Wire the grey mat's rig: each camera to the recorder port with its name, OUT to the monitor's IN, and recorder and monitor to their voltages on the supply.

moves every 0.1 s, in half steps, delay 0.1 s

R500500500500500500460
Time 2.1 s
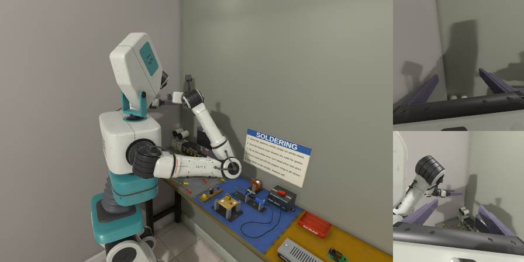C520 R487549508477518596597511521128e539599426 L459579615570515570571487431128e455526524

R506510489494498498460 L509488505503504500500
R516528474488498493460 L524468512507508498500
R531550453479496488500 L543442517513516497500
R543570432470492486460 L559418520518522497500e488490498
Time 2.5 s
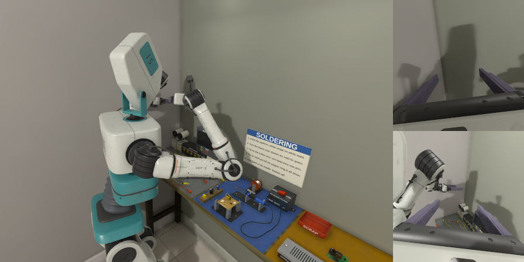C520 R489553504477525594597508522107e540599423 L463574617573512567568489427128e455525524

R550582420463492483460 L569402517521526496500e484488497
R554588415460492480460 L572394510523528498500e487490497
R555590413458490479460e503496417 L573392502524528499500e488492498
R558590410457490480460e499482393 L572390494524528499500e490490500
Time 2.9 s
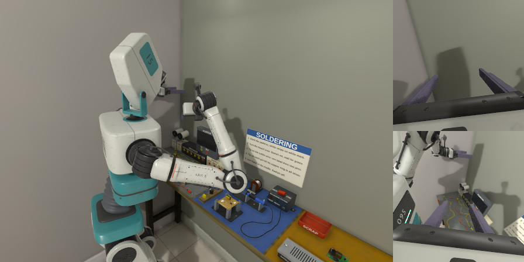C520 R500571486477552582596501527056e542601408 L478552620586502551551501414128e452523523

R557588407457490480476e490466373 L569390482524528499500e490492500
R557586407458490479500e480460376 L567390472524528499500e488492498
R559586409458492479500e473460390 L563392464524528502500e488492498
R559584409460492480500e466460405 L561394457526526503500e488492498
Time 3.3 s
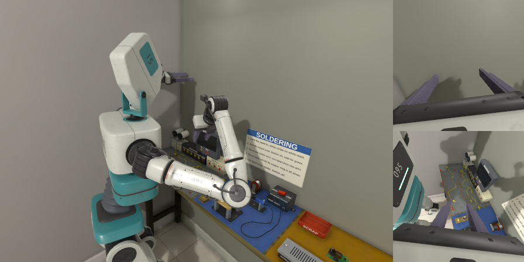C520 R513590466482578560594496534038e540596383 L494528616595495531531518407128e450522523

R560584407460492480500e465464420 L559398447526526503500e490492497
R560582407458490479500e468474441 L556400437526526503500e488492498
R560582407458490479500e472480452 L551404428527526504500
R560580407460492480500e475492461 L548410423529526506500
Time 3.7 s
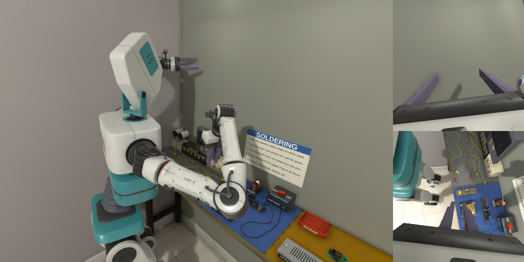C520 R526609446492594532590494543024e532589364 L507505603599495510511537408128e447520523

R560580404461492478500e474494466 L544414414528524507500
R561578406459490477500e477496471 L539420408529524508500
R560576407458490479500 L534426398531524510500
R560576407458492479500 L529434395531522510500
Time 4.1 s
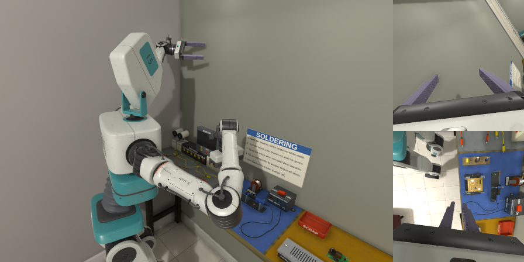C520 R540626425506600502586494551024e526587356 L516487584599502490491557418128e445518523

R562576408461492478500 L527442388531520510500
R562574408461490478500 L521450383532520511500
R555564416462492480500 L516462379534520512500
R548552431468494482500 L510470377537520512500
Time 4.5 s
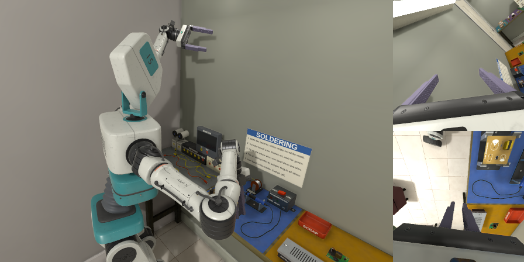C520 R553643405521594473581498558024e522590351 L522475559596515477473573437128e442517522

R535538451477494487500 L506482376537518512500
R521526471486496491500 L500492376537516515500
R511514486494498495500 L496502381537514515500
L492512396534512512500
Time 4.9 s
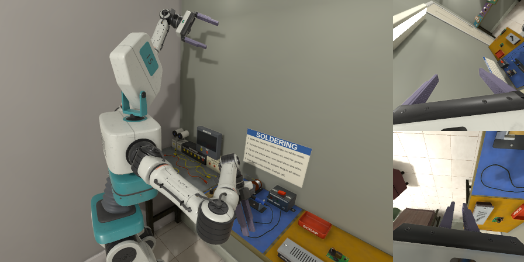C520 R560651395530587460579500561024e520592349 L523472531590534472458583464128e439515522

L493514417526508509500
L493510445519506505500
L496506473510504503500
L498504493
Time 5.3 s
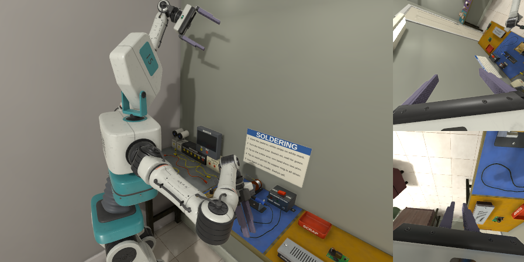C520 R560651395530587460579500561024e520592349 L521474515586544475451585483128e437513518

hold
L501500498500500500500
hold
B496500506
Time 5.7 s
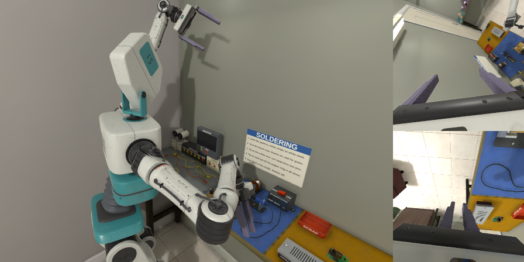C520 R560651395530587460579500561024e520592349 L521475515586545475451585483128e437513518

B485500520
R499498502 B471499538
L488496498 B461498552
R497496500 B457498557
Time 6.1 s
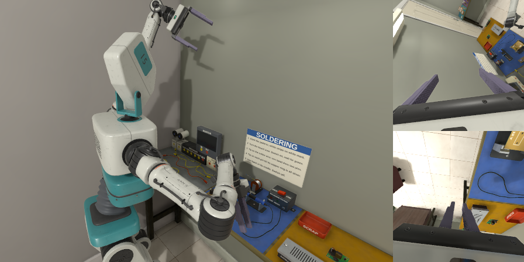C520 R557651402533587463574500567024e521592352 L509475518588545482452585479128e427513515

B460498554
B468499543
B481499527
R503502500 B494499511
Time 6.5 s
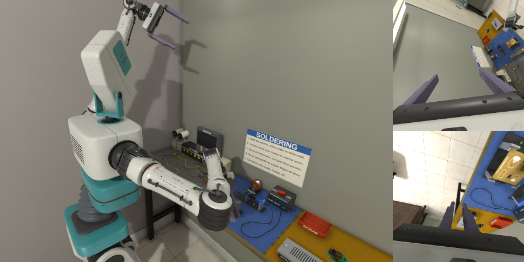C520 R549650413539586468563500577024e521592359 L483474521589544495456586472128e403513505

R504504498 B501500508
B502500517
R499500502 B500500530
B499500542
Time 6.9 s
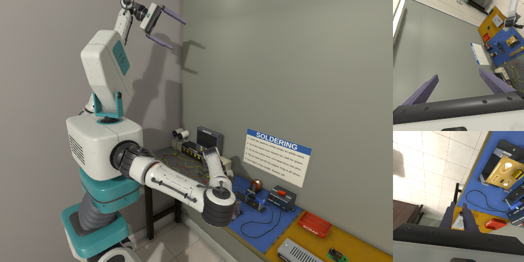C520 R551651419540587470560500580024e523592363 L481475524589545499457585470128e399513503

R499498502 B499500551
B500500559
R500500503 L499500502 B500500566
B499500571
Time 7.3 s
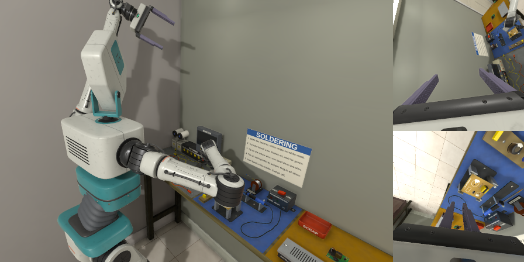C520 R551651443544587477546500589024e533592381 L465475535588545514463585464128e389513501

B499500574
B499500576
B500500577
B500500576
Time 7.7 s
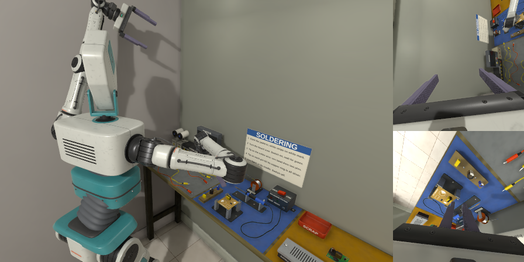C520 R545651476548587488524500597024e542592411 L440475546583545534472585456128e374513496

B499500572
L500500500 B499500567
B500500560
B500500553
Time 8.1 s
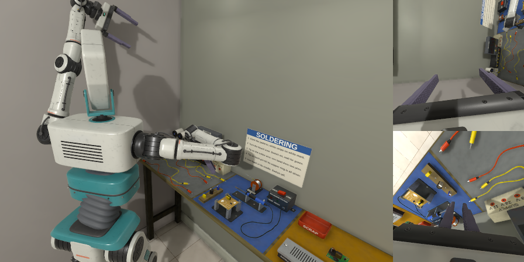C520 R533651505550587498503500600024e544592442 L415474550574544551482585451128e361513487

B500500544
R501500498 B500500533
B500500522
R501500498 L504500501 B500500511
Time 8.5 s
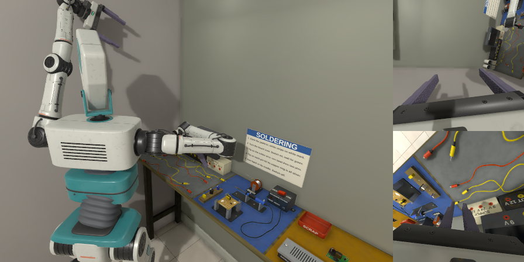C520 R524651520550587505491500600024e542592461 L401475551567544559488585449128e355513481

R501500498
R501500498 L503502500
hold
hold
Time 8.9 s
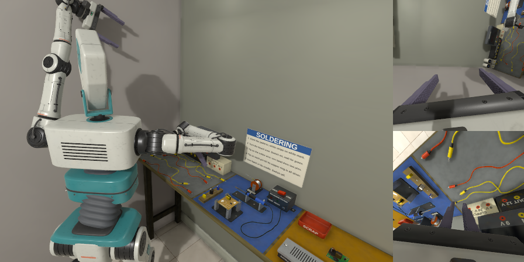C520 R523651521550587505489500599024e541592463 L400475551566545560489585449128e354513480

hold
R503512505500510500500
R507526513500524500500
R510538516500540500500
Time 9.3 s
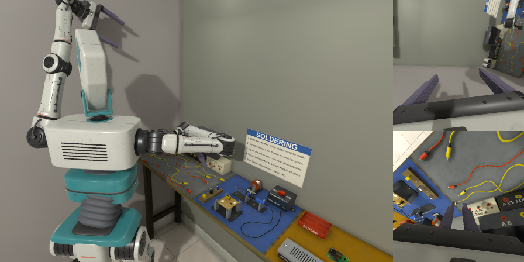C520 R524652522550587503495500600024e541593464 L400475551566545560489585449128e354513480

R509542515500552500500
R508544512500558500500
R510544510500558500500e481520539
R512538504500546500500e489506527 Le492500504
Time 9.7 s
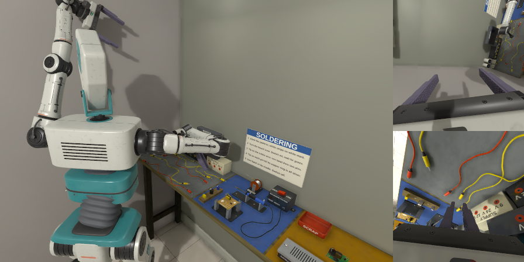C520 R526662525547587482534501594024e537599474 L400475551566545560489585449128e355513480

R512530502503530500500e494502513
R508520499503516500500 Le494500501
R507514498
hold
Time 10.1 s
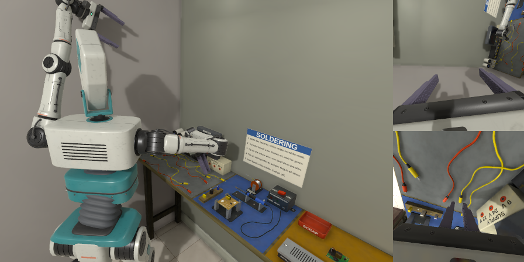C520 R528668526542587474553500585024e535600478 L400475551566545560489585449128e354514480

hold
hold
R503512503
R507526503
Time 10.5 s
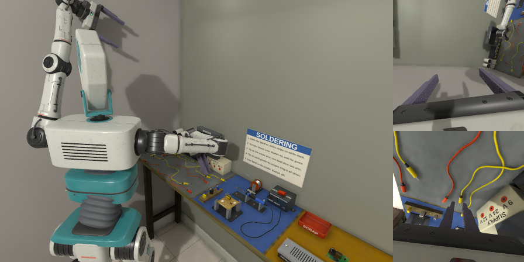C520 R528668525542587474553500585024e535600478 L400475551566545560489585449128e354513480

R507532503
R503530503
R500524500
R500514500502500501476
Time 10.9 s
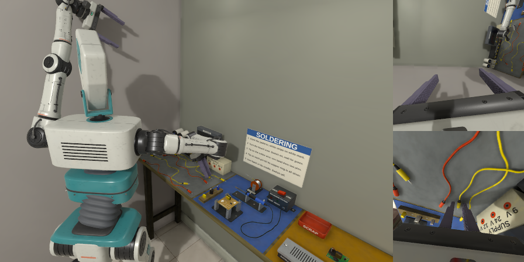C520 R530675526542587474553500585024e534602478 L400475551566545560489585449128e354513480

R500506500
hold
hold
hold
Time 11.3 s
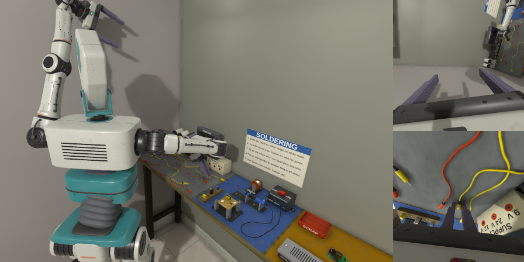C520 R529676526542587474553500585011e534603478 L400475551566545560489585449128e354513480

hold
R500502503
R495486509501498498500
R488468521503492497500
R469454544505474497500
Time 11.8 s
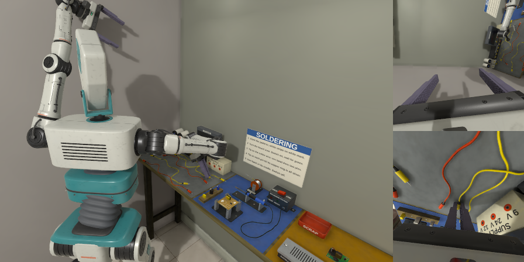C520 R529675527542587475552499585010e534602478 L401475551566545560489585449128e354513480

R450452568509458495500
R439460587514448496500
R436472595515444497500
R433482598517442498500
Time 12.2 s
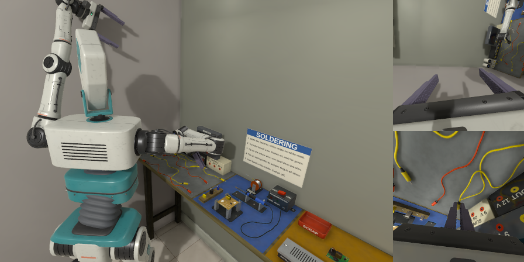C520 R519665541550587494526492596010e531601485 L400475551566545560489585449128e354513480

R430488598517442498500
R431494601517444501500
R431500601517444504500
R434506601516442505500
